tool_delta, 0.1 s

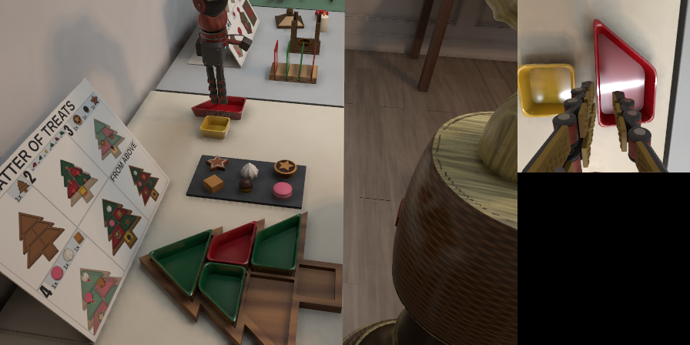R -101 617 1057, 3 99 14, 13 -14 98, 20. Camera 1481, 1 65 76, 100 -1 0

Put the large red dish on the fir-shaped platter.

R499497511
